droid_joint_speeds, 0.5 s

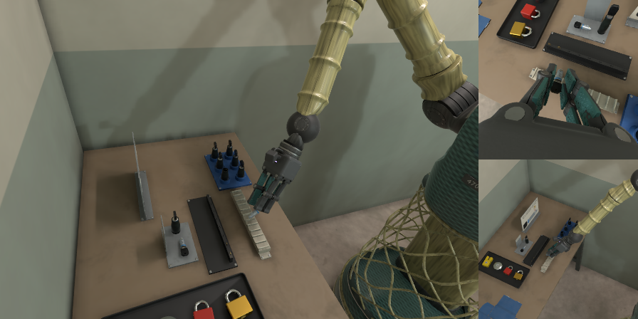R joints 144 25 13 120 41 10 125, 763 -208 104, 57 24 -78, 7 -97 -25, 19. Torso joints 542. Base. Camera 1095 245 676, -39 -69 -61, -90 43 9

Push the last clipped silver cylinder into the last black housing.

[-0.01, -0.53, -0.67, -0.42, 0.18, -1.40, 0.19, 1.00, -0.001, 0.000, 0.000, -0.002]
